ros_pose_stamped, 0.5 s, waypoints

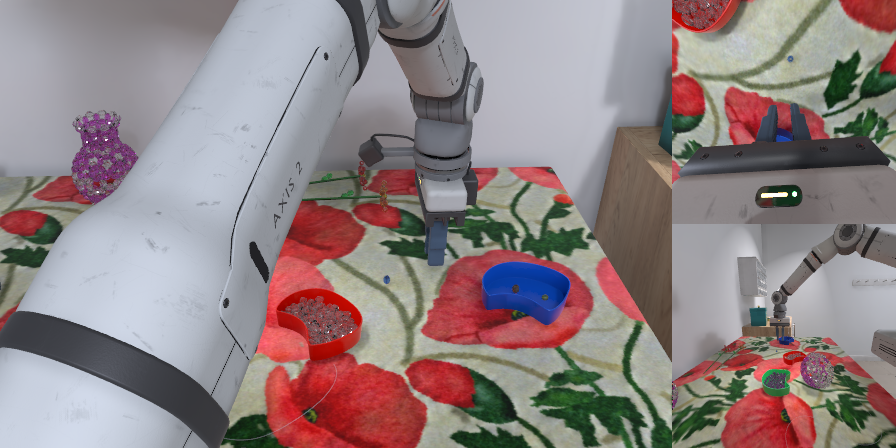R 330 605 64, 1 0 -100, 0 100 0, 17. Camera 182 -152 590, 2 84 -54, 100 -3 -1
pose: {position: {x: 0.3299, y: 0.6049, z: 0.0639}, orientation: {x: 0.000, y: 1.000, z: 0.002, w: 0.003}}
gripper: {position: 0.0171}

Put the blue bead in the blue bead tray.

pose: {position: {x: 0.2748, y: 0.6197, z: 0.0469}, orientation: {x: 0.000, y: 1.000, z: 0.003, w: 0.003}}
